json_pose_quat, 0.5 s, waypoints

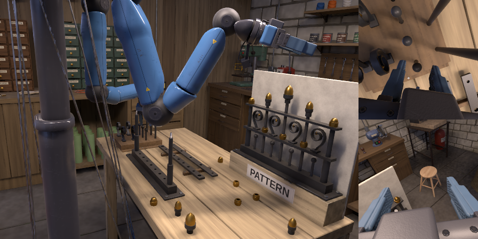R 490 -495 578, 79 -54 -29, -57 -82 0, 94. L 381 429 140, 16 28 -95, 87 -49 0, 42. Base. Camera -166 -1034 573, 45 86 -25, 89 -45 3
{"right": {"position": [0.490, -0.495, 0.578], "rotation": [0.176, 0.765, -0.239, 0.571], "gripper": 0.094}, "left": {"position": [0.381, 0.429, 0.140], "rotation": [0.082, -0.853, -0.496, -0.141], "gripper": 0.042}, "base": [0.000, 0.000, 0.000]}

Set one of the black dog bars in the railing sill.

{"right": {"position": [0.491, -0.495, 0.578], "rotation": [0.176, 0.766, -0.238, 0.571]}, "left": {"position": [0.381, 0.430, 0.101]}}
